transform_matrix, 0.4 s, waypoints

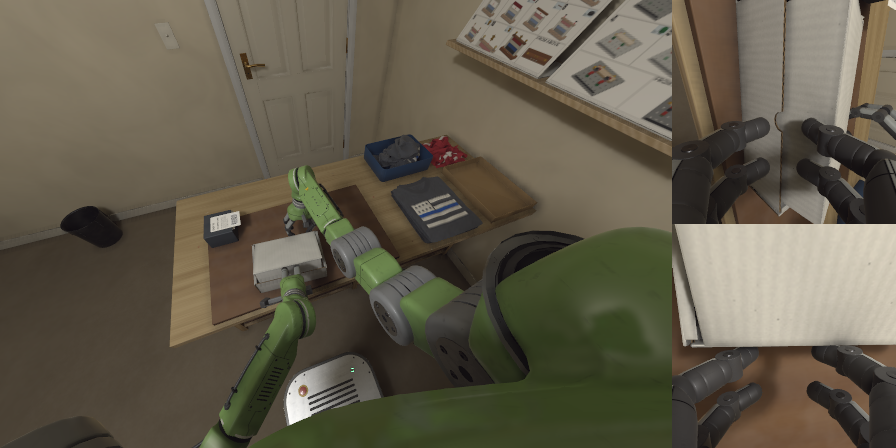R 629 -54 861, 0 17 -99, -1 99 17, 41, tips 19 -27 147, 18 30 146, -18 27 147, -18 -27 146. L 417 10 899, 69 -4 -72, 72 -5 69, 24, tips 19 21 147, 18 -19 147, -18 -19 146, -18 19 147. Base. Camera 103 -23 1590, 56 -19 -81, -33 -94 0
right matrix: -1.000 -0.007 -0.004 0.629 -0.007 0.985 0.171 -0.054 0.003 0.171 -0.985 0.861; gripper: 0.041; thumb: 0.019 -0.027 0.147; index: 0.018 0.030 0.146; middle: -0.018 0.027 0.147; ring: -0.018 -0.027 0.146
left matrix: 0.063 0.719 0.692 0.417 0.998 -0.048 -0.041 0.010 0.004 0.693 -0.721 0.899; gripper: 0.024; thumb: 0.019 0.021 0.147; index: 0.018 -0.019 0.147; middle: -0.018 -0.019 0.146; ring: -0.018 0.019 0.147
base: 0.000 0.000 0.000

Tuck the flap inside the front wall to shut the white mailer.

right matrix: -1.000 -0.007 -0.004 0.629 -0.008 0.985 0.172 -0.055 0.003 0.172 -0.985 0.861; gripper: 0.046; index: 0.018 0.033 0.147; middle: -0.018 0.028 0.147; ring: -0.018 -0.028 0.146
left matrix: 0.065 0.933 0.353 0.453 0.998 -0.063 -0.017 0.012 0.007 0.354 -0.935 0.947; gripper: 0.022; thumb: 0.019 0.020 0.147; index: 0.018 -0.020 0.147; ring: -0.018 0.020 0.147
